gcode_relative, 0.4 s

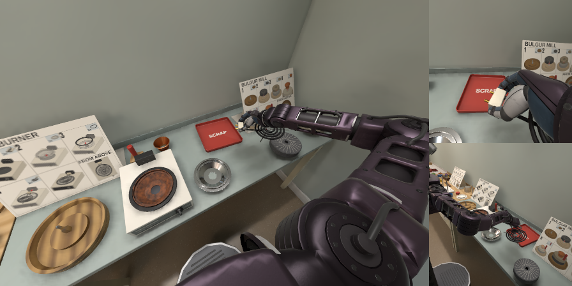R 482 -375 204, 29 47 -83, 86 -51 2, 34, tips 14 16 104, 18 62 105, 3 62 104, -10 46 99, -27 93 82. Base. Head -29 49. Camera 119 -44 638, 58 -31 -75, -48 -88 0

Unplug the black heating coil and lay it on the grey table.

G91 G1 X-0.2 Y0.0 Z0.2 A0.0 B0.0 C0.0 S18.8
M100 (base) 3.3 -41.8 0.0
